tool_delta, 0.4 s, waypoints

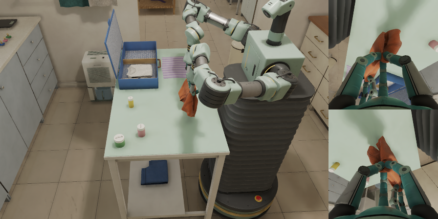R 140 804 1174, -2 99 -13, 54 -10 -84, 6, tips 0 -5 148, 8 8 149, -14 10 145. L 146 805 1045, -2 99 12, -46 10 -88, 7, tips 0 8 147, 6 -8 148, -14 -8 146. Base. Camera 1855, 0 66 75, 100 1 0

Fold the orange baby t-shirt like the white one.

R522509510495509501494t500511494i487489491m506495496 L519489511505508499493t500491495i488511492m508506496 B500500500
